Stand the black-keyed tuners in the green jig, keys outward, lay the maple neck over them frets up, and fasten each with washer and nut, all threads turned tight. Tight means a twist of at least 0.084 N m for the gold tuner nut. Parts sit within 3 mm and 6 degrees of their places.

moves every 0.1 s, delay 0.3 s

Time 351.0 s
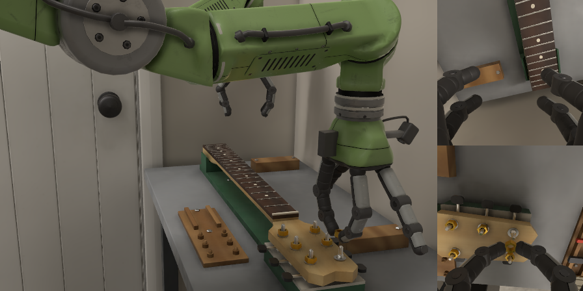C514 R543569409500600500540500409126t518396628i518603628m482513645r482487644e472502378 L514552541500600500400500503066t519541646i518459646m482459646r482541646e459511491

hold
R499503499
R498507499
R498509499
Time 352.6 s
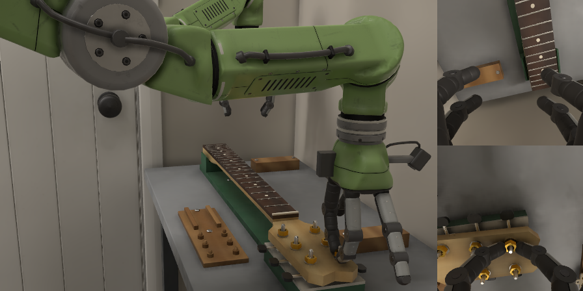C514 R543575408500600500512500401126t518396628i518603628m482513644r482488644e472505378 L514552541500600500400500503066t519541646i518459646m482459646r482541646e459511492

R493501493499558500500
R492501494499558500500
R491501496500558500500
R490501498500558500500e493505497
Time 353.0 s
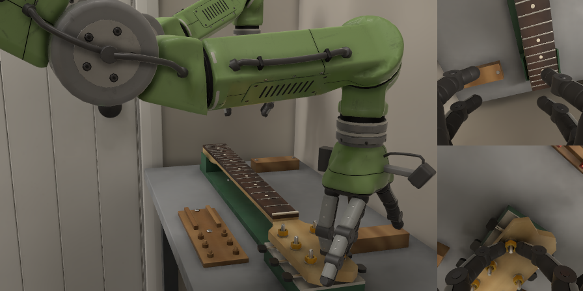C514 R542575404500600500428500430126t518396628i518603628m482513644r482488644e470509376 L514552541500600500400500503066t519541646i518459646m482459646r482541646e459511492

R490501499500557500500e493503498
R491501501500557500500
R491501503500557500500
R493500504500557501500
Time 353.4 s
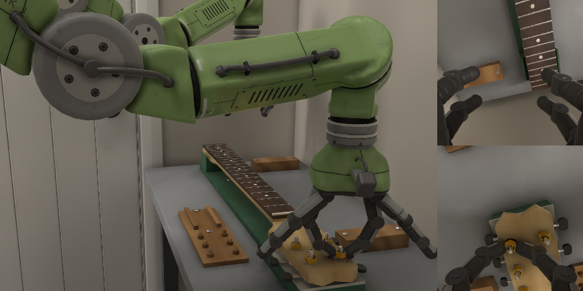C514 R539575403500600500400500510126t518396628i518603628m482513644r482488644e467512375 L514552541500600500400500503066t519541646i518459646m482459646r482541646e459511492

R494500506500557501500
R496501507500557500500
R497501507500557500500
R499500507500556500500
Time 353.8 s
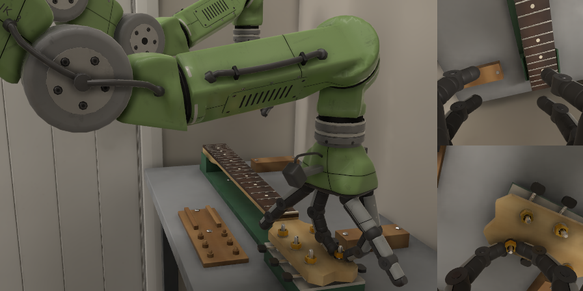C514 R536575405500600500443500582126t518396628i518603628m482513645r482488644e465515375 L514552541500600500400500503066t519541646i518459646m482459646r482541646e459511492

R501500507500556500500
R503500506500557500500
R504500506500557500500
R505500504500557500500
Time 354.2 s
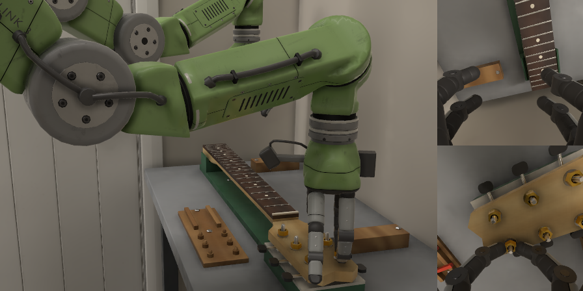C514 R535575408500600500526500597126t518396628i518603628m482513644r482488644e465518375 L514552541500600500400500503066t519541646i518459646m482459646r482541646e459511492

R506500502501556500500e508501504
R507500501501556500500
R507500500500553500500
R504500499500533500500
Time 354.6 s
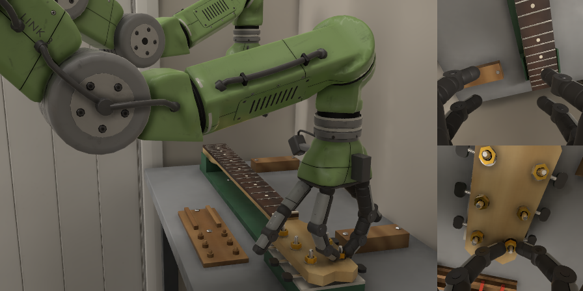C514 R537575411500600500590500543126t518396628i518603628m482513644r482488644e468520377 L514552541500600500400500503066t519541646i518459646m482459646r482541646e459511492

hold
hold
R499500498500500500500
Rm500504499r500497499
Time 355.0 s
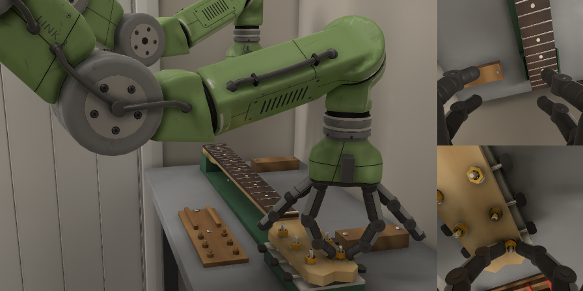C514 R540575411500600500599500484126t518396628i518603628m482513644r482488644e471521378 L514552541500600500400500503066t519541646i518459646m482459646r482541646e459511491

R499500499
Rr500497499
Rm500505500r500495500
Rm500502502r500496502
Rm500500501r500499501
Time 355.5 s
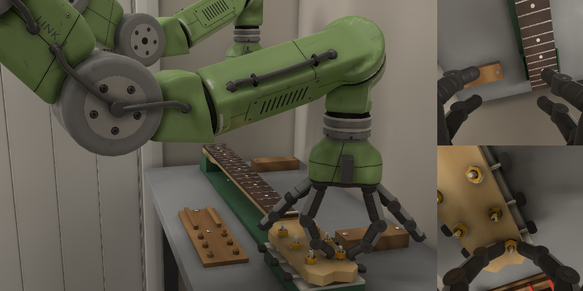C514 R540575411500600500599500483126t518396628i518603628m482516644r482486643e470521378 L514552541500600500400500503066t519541646i518459646m482459646r482541646e459511491

Rm500497501r500501501
Rm500497501r500502501
Rm500497501r500500502
Rm500497501
Rm500499501r500498501
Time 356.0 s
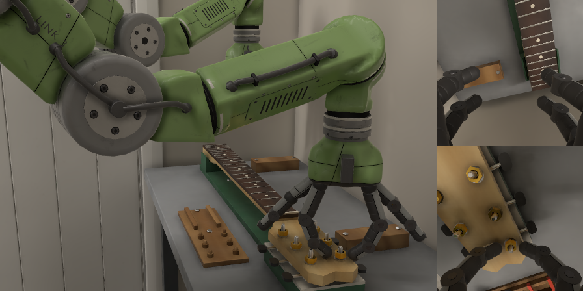C514 R540575411500600500599500483126t518396628i518603628m482517645r482483645e470521378 L514552541500600500400500503066t519541646i518459646m482459646r482541646e459511491

Rm500502502r500497502
Rm500505502r500495502
R499501499500498500500m500506501r500494501
R497499499500488500500m500505500r500493501
R496496499501476500500
R494496499501462500500m500500499r500503499
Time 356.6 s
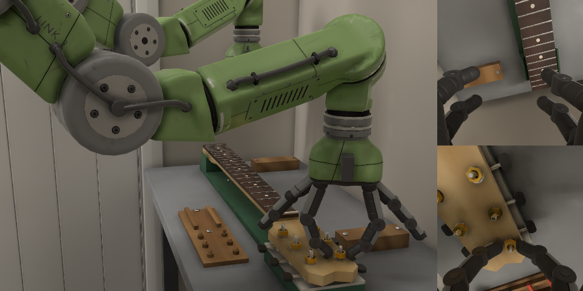C514 R540575411500600500599500483126t518396628i518603628m482514646r482483646e471521378 L514552541500600500400500503066t519541646i518459646m482459646r482541646e459511492

R492497498500451500500m500499500r500504499
R491499496500446500500r500504500
R493500494500445500500
R494500493500445500500
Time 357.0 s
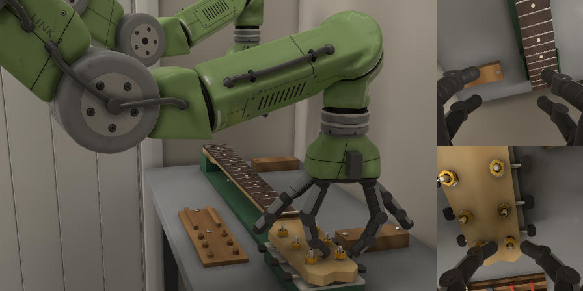C514 R539574411500600500598500518126t518396628i518603628m482519646r482478647e469520378 L514552541500600500400500503066t519541646i518459646m482459646r482541646e459511492

R495499493500445500500e495492497
R497499492500445500500e496491497
R499500491500445500500e498492498
R500500491500445500500
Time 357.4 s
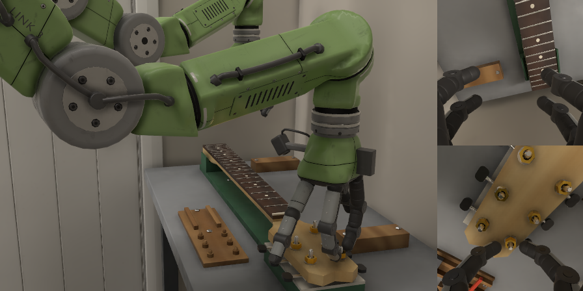C514 R535574409500600500553500585126t518396628i518603628m482518646r482481647e466519376 L514552541500600500400500503066t519541646i518459646m482459646r482541646e459511491

R502499491500445500500
R503500492500445500500
R504500493500445500500
R505500495500445500500
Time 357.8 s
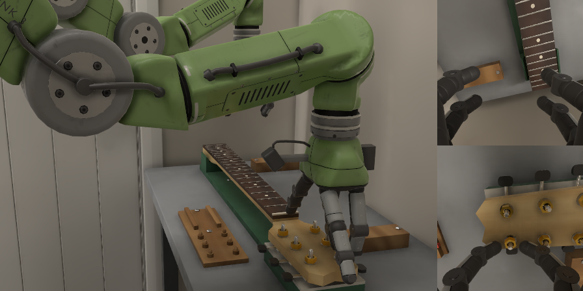C514 R535574406500600500472500596126t518396628i518603628m482518646r482482647e464515375 L514552541500600500400500503066t519541646i518459646m482459646r482541646e459511491

R506499496500445500500
R507499498500445500500
R507499499500445500500
R507499501500445499500e508490503
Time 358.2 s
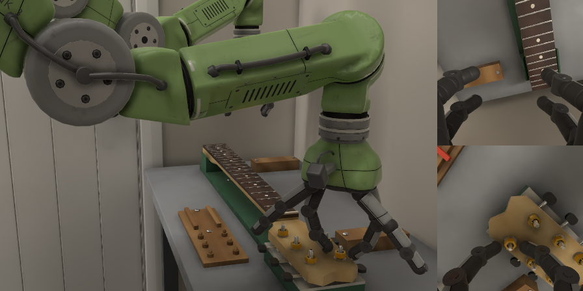C514 R537574403500600500410500543126t518396628i518603628m482518646r482482647e465513375 L514552541500600500400500503066t519541646i518459646m482459646r482541646e459511491

R507499502500445499500e508489503
R505500504500445500500
R505499505501446500500
R503499506501445500500
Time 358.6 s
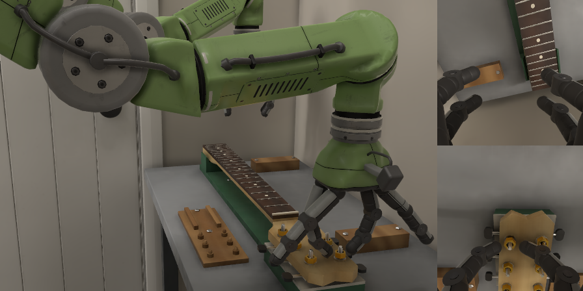C514 R541574403500600500408500461126t518396628i518603628m482518646r482482647e469509376 L514552541500600500400500503066t519541646i518459646m482459646r482541646e459511491

R501499506500445500500
R500500507500445499500
R499500507501449499500
R498502503501469500500
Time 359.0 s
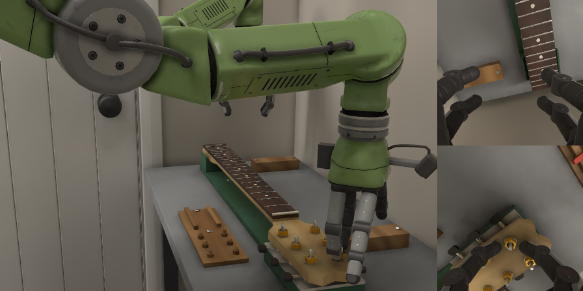C514 R543574406499600500467500405126t518396628i518603628m482518646r482482647e472506377 L514552541500600500400500503066t519541646i518459646m482459646r482541646e458511491

R499503500500490500500
hold
hold
Rm500497501r500499500
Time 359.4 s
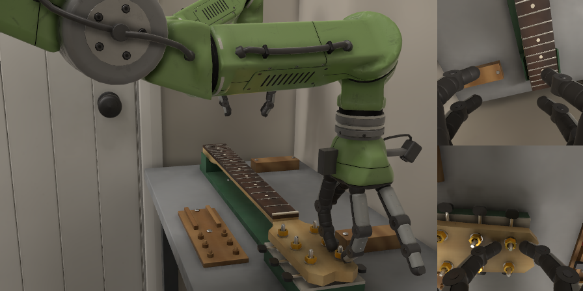C514 R543574409500600500535500406126t518396628i518603628m482518646r482482647e472504378 L514552541500600500400500503066t519541646i518459646m482459646r482541646e458511491

Rm500492497r500502500
Rm500492497r500508497
Rm500492497
Rm500492497
hold
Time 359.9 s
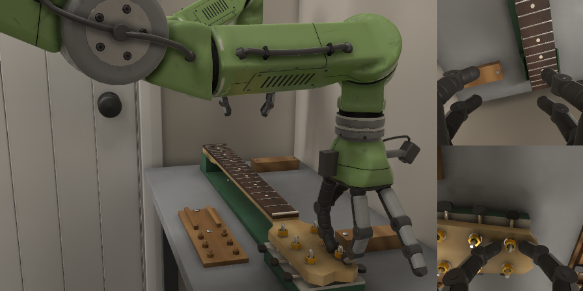C514 R543575409500600500536500407126t518396628i518603628m482515646r482482646e472504378 L514552541500600500400500503066t519541646i518459646m482459646r482541646e459511491

Rr500504499
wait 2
R499499498500508500500r500505498
R500499497500518500500
R500500495500530500500
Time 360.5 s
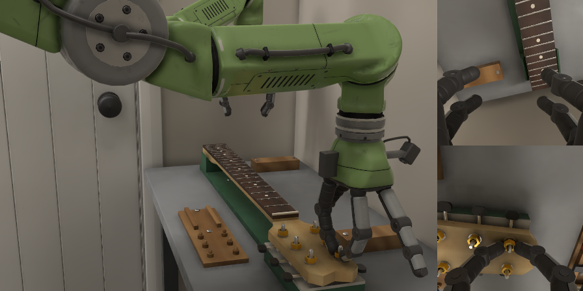C514 R543575408500600500536500407126t518396628i518603628m482512644r482486645e472504378 L514552540500600500400500503066t519541646i518459646m482459646r482541646e458511491

R499500494500540500500
R498499493500548500500
R496499492500553500500e497503497
R495499492500556500500
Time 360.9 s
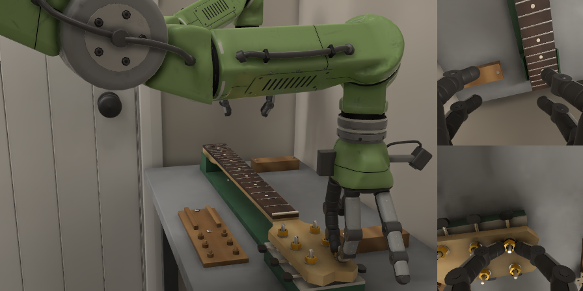C514 R543575407500600500502500400126t518396628i518603628m482512644r482486645e472505378 L514552541500600500400500503066t519541646i518459646m482459646r482541646e458511491

R494499493500557500500
R492500495500557500500
R492499497500557500500
R492499498499557500500
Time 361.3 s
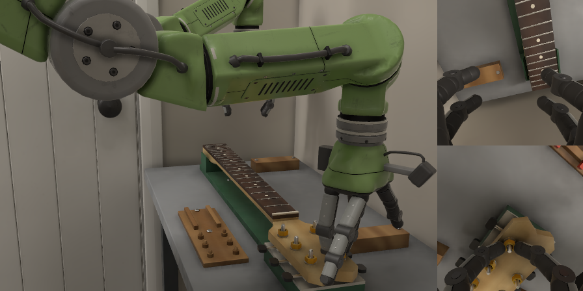C514 R542575404500600500429500430126t518396628i518603628m482512644r482486645e470507376 L514552541500600500400500503066t519541646i518459646m482459646r482541646e458511491

R491500499499557500500
R492500501500557500500
R492500503500557500500
R493499505500557500500
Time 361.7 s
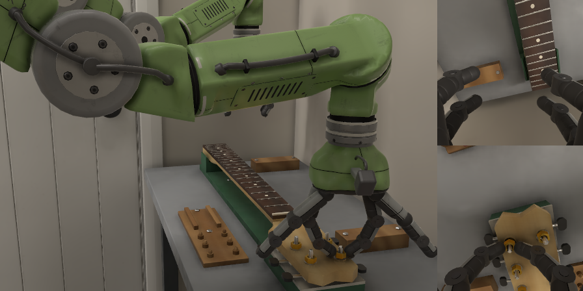C514 R539575403500600500400500499126t518396628i518603628m482512644r482486645e467511375 L514552541500600500400500503066t519541646i518459646m482459646r482541646e459511491

R494499506500557500500
R496500506501557500500
R498500507501557500500e502503502
R499499507500557500500
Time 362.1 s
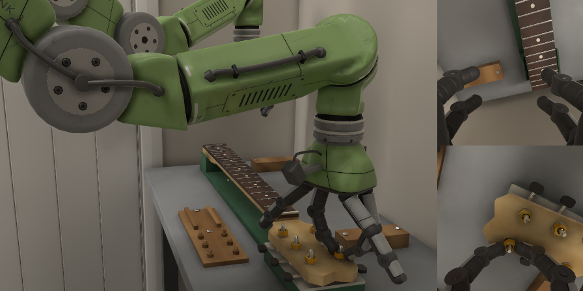C514 R536575405500600500443501582126t518396628i518603628m482512644r482486645e464515375 L514552541500600500400500503066t519541646i518459646m482459646r482541646e459511491

R501499507500557500500
R503500506500557500500
R504500505501557500500
R505499504501556500500
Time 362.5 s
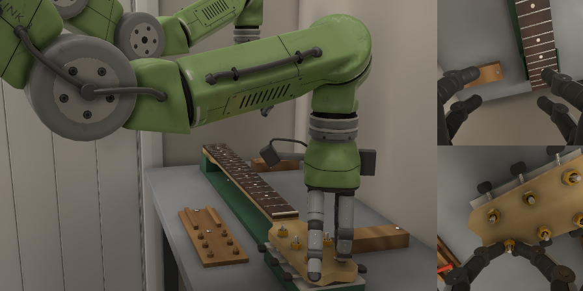C514 R535575408500600500527500596126t518396628i518603628m482512644r482486645e465517375 L514552541500600500400500503066t519541646i518459646m482459646r482541646e459511491

R506499502500557500500
R506499501500557500500
R506499500500553500500
R503500499500533500500
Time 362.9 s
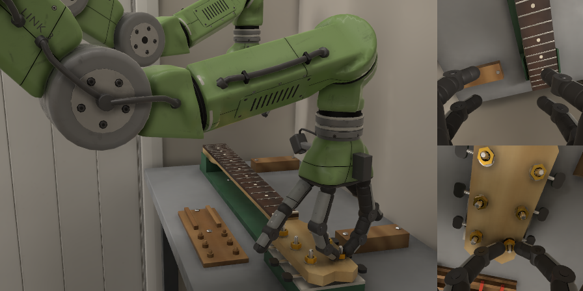C514 R538575411500600500591500542126t518396628i518603628m482512644r482486645e468519377 L514552541500600500400500503066t519541646i518459646m482459646r482541646e459511491

R500500499500511499500
R499499499
hold
Rm500503499r500496499
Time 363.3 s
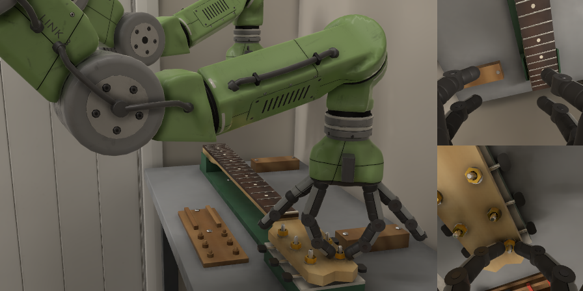C514 R540575411500600500598500481126t518396628i518603628m482512644r482486645e471521378 L514552541500600500400500503066t519541646i518459646m482459646r482541646e458511491

hold
Rm500503499
Rm500504499r500496500
Rm500505501r500498501
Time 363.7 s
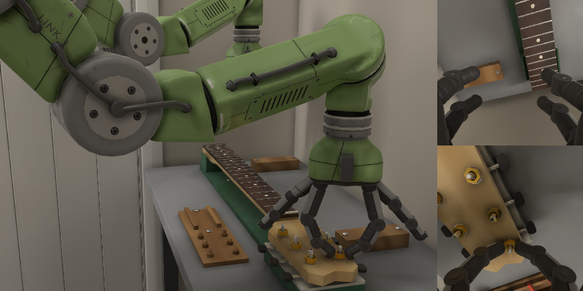C514 R540575411500600500598500481126t518396628i518603628m482512644r482486645e470521378 L514552541500600500400500503066t519541646i518459646m482459646r482541646e458511491

Rm500503502r500500502
Rm500499501r500502501
Rm500498501r500501501
Rm500499501r500500501
